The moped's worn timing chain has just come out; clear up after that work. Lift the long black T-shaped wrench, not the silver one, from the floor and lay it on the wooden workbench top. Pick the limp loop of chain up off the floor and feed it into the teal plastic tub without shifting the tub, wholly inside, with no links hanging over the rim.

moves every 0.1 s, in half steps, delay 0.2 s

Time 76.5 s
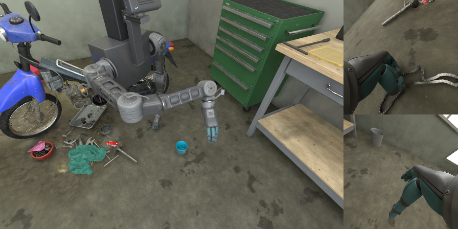C545 R546670389506599508514507401096t515488623i521606624m504606625r487607622e455619376 L453840536503599514528486595005t517467606i518438608m507457574r490460566e470700556

L500504502
L500506504
L502506502
L500506500
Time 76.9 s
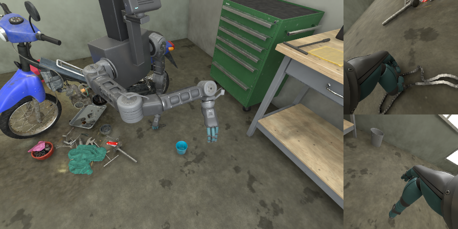C545 R546670389506599508514507401096t515488623i521606624m504606625r487607622e455619376 L453840536504599514527486595005t517467606i518439608m507457574r490460566e469700553

L500504498502500498500
L500498500500500500500
Li499498502
hold
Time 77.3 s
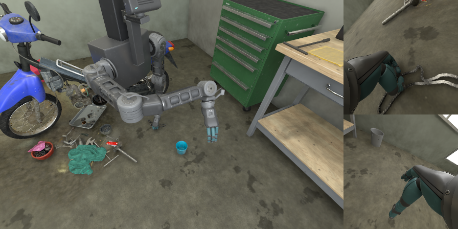C545 R546669389506600508514507401096t515488623i521606624m504606625r487607622e455619376 L453841536504599514526486595005t517467606i518440607m507457574r490460566e468701551

hold
hold
hold
L502502502
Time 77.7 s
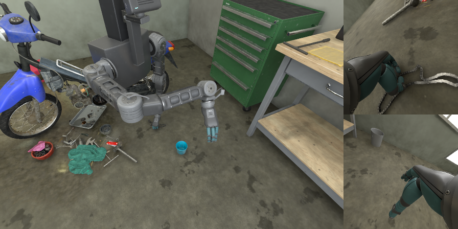C545 R546670389506600508514507401096t515488623i521606624m504606625r487607622e455619376 L453840536504599514526486595005t517467606i518438608m507457574r490460566e468701552

hold
L502504502
hold
hold
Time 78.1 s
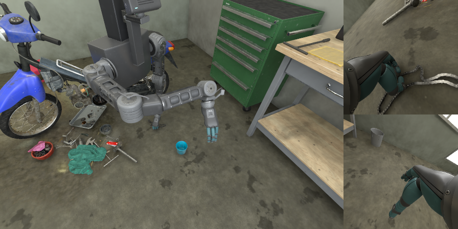C545 R546669389506600508514507401096t515488623i521606624m504606625r487607622e455619376 L453841536504599513526486595005t517467606i518439607m507457574r490460566e467701550

hold
hold
Lt500495500i500503502
Li500503501
Li500504501
